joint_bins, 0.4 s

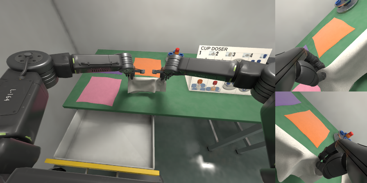R joints 93 31 -107 93 -125 60 -105, 611 -100 992, 0 0 -100, 100 1 0, 0, tips 15 42 100, 19 52 106, 3 48 104, -11 43 102, -23 45 92. L joints 92 28 -105 91 55 -63 76, 610 82 989, -1 0 -100, -100 0 1, 0, tips 11 -40 102, 19 -49 106, 3 -55 104, -11 -48 103, -23 -50 92. Torso joints 776. Base. Head 5 50. Camera 132 7 1442, 64 6 -77, 9 -100 0

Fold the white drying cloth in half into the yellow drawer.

128 128 128 128 128 128 128 0 128 128 128 128 128 128 128 128 128 128 128 128 128 128 128 128 128 128 128 128 128 128 0 128 128 128 128 128 128 128 128 128 128 128 128 128 128 128 128 128 128 128 128 128
